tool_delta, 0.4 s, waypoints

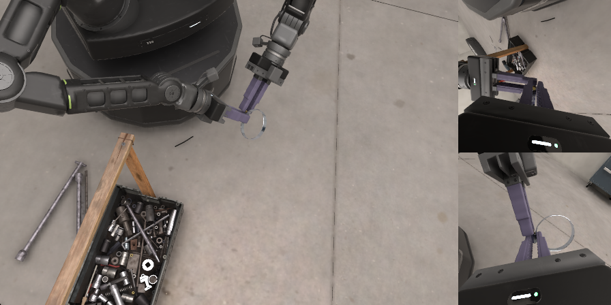R 135 918 498, 79 61 8, 47 -50 -73, 13. L 147 910 524, -40 61 -68, 82 57 3, 12. Camera 1178, 10 92 39, 99 -11 0

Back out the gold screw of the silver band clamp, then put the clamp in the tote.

R500500500500500500487 L500504500500500553488
